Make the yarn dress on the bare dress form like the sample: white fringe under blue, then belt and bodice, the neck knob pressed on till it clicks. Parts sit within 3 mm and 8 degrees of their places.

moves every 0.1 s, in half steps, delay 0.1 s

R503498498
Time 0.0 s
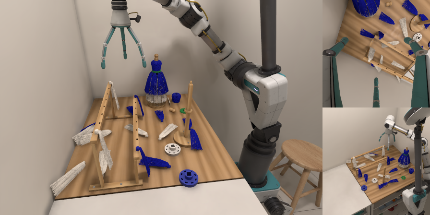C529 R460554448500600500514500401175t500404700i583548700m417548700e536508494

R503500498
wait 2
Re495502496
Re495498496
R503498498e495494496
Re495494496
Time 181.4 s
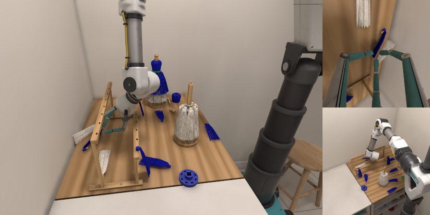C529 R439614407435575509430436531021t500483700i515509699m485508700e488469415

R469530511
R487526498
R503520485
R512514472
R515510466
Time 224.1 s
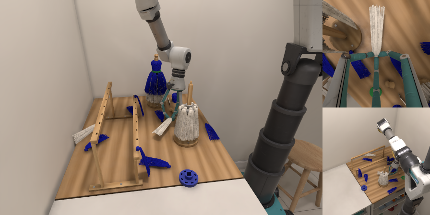C529 R513618436488597480449511585007t500489698i509506698m493504697e488472418

Ri491493496m508496497
R503500501
hold
hold
hold
R502486495495510491500
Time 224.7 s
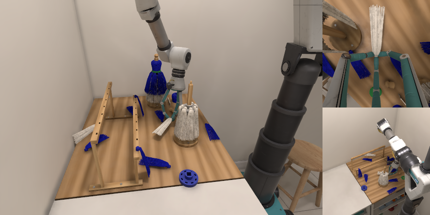C529 R513619436488597480449511585007t500489698i509506698m493504697e488472418

R501476493492522482500e502468499
R498464488488534470500e502452495
R498456488486540464500e503450494
R498452488485544458500e503454485
R497450486488546454500e504454486
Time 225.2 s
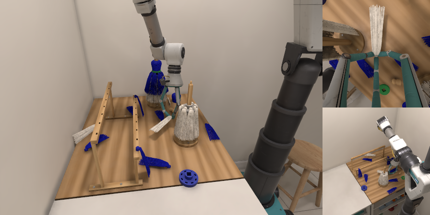C529 R513613433499597474468524592007t500489698i509506698m493504697e488466417

R498448485490548450500e504462482
R498448485494550448500e504466486
R498444485495552443500e504476486
R497442483498554439500e503484485
R498440480501556433500
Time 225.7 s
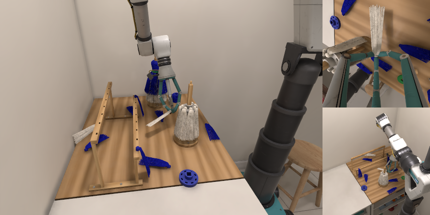C529 R514603430521591465509534594007t500489698i509506698m493504697e489458414

R500436479504558426500
R501434477508558422500
R501434477512556420500
R503436473517554417500
R507440471521552415500
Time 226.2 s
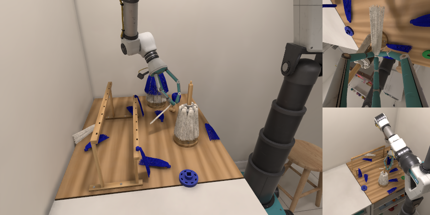C529 R515590425548575455556513582007t500489698i509506698m493504697e489457411

R514448464522546414500
R520460459524540417500
R526478457521530431500
R528496461517522449500
R524502473510514469500
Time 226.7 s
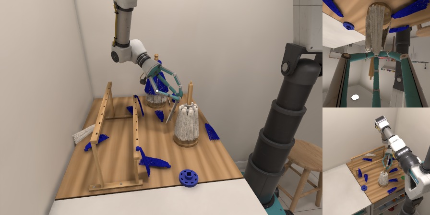C529 R519580417569550448571466561007t500489698i509506698m493504697e488464412

hold
hold
hold
hold
R504502495501502502500
R506506490504504502500
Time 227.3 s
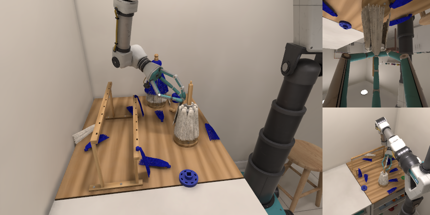C529 R521580414571545446570457557007t500489698i509506698m493504697e488467413

R506506490
R505506493
R503508498
R504510500
R503508501
